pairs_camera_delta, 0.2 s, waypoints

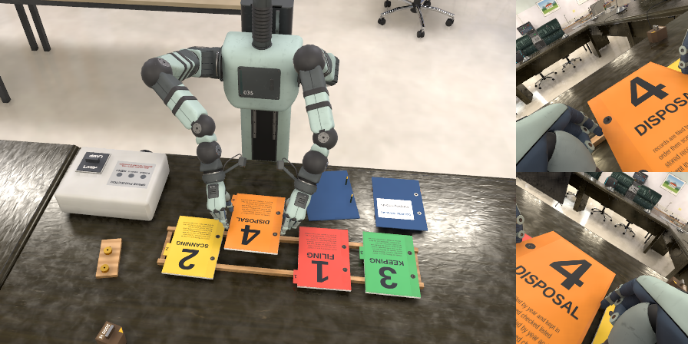R -81 132 1376, 35 70 62, -16 70 -70, 35, tips 8 7 105, 10 73 105, 5 37 61, -8 34 54. L 71 147 1360, -36 63 69, 13 -69 71, 35, tips 8 -8 105, 10 -74 105, 5 -37 61, -8 -34 55. Base. Camera 1170, 0 -71 -71

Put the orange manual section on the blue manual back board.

R: position x=+8 y=-2 z=+0 rotation rx=-0.1 ry=-0.2 rz=-1.3 grip=-1 thumb thumb_x=+5 thumb_y=+1 thumb_z=+0 index index_x=+2 index_y=-4 index_z=+0 middle middle_x=+0 middle_y=+0 middle_z=+1 ring ring_x=+0 ring_y=+0 ring_z=+0 | L: position x=-9 y=-2 z=+1 rotation rx=+0.0 ry=-0.6 rz=+0.9 grip=-2 thumb thumb_x=+4 thumb_y=-1 thumb_z=+0 index index_x=+3 index_y=+2 index_z=+1 middle middle_x=+0 middle_y=+0 middle_z=+0 ring ring_x=+0 ring_y=+0 ring_z=+1 | base forward=-45 left=+25 turn_left=+2.8
